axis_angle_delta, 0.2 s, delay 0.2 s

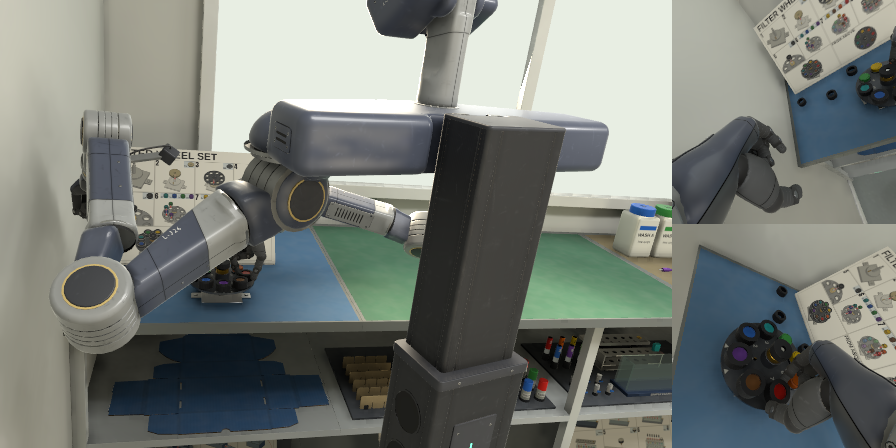R 488 108 62, 0 0 -100, 75 66 0, 16, tips 19 24 125, 15 66 125, 6 45 62, -11 43 56, -22 42 51. L 373 420 216, 0 1 -100, -100 0 0, 30, tips 15 -16 125, 15 -78 125, 7 -43 74, -10 -40 66, -22 -39 60. Base. Camera -666 556 613, 82 -48 -32, -47 -88 11

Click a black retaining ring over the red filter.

right position: -0.1 0.0 0.0; rotation: -0.10 0.10 -0.99 0.5; gripper: 2.3; thumb: 0.0 -0.4 0.0; index: 0.0 0.5 0.0; middle: 0.0 0.0 0.0; ring: 0.1 0.0 0.0; little: 0.0 0.0 0.0
left position: -0.1 0.0 0.0; gripper: 3.2; thumb: 0.0 0.1 0.0; index: 0.0 -0.1 0.0; middle: 0.0 0.0 0.0; ring: 0.0 0.0 0.0; little: 0.0 0.0 -0.1
base: 0.0 0.0 0.0
